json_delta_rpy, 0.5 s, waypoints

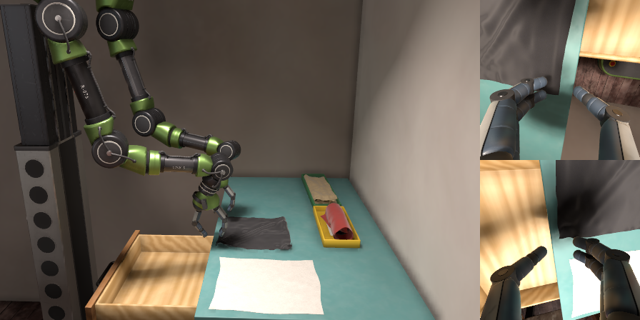R 461 -103 861, 17 0 -98, 98 0 17, 40, tips 0 -29 146, 12 28 146, -12 28 147. L 474 106 859, 17 0 -98, -98 0 -17, 40, tips 0 29 146, 12 -28 146, -12 -28 146. Base. Camera 622 -1361 1491, -5 96 -28, 100 5 -1

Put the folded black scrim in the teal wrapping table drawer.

{"right": {"position": {"x": 0.2, "y": -0.1, "z": -0.1}, "grip": 0.32, "index": {"index_x": 0.0, "index_y": 0.1, "index_z": -0.1}, "middle": {"middle_x": 0.0, "middle_y": 0.1, "middle_z": -0.1}}, "left": {"position": {"x": 0.2, "y": -0.1, "z": -0.1}, "thumb": {"thumb_x": 0.0, "thumb_y": 0.6, "thumb_z": -0.3}, "index": {"index_x": 0.0, "index_y": -0.1, "index_z": -0.1}, "middle": {"middle_x": 0.0, "middle_y": -0.1, "middle_z": -0.1}}, "base": {"forward": 89.7, "left": 24.8, "turn_left": 0.1}}
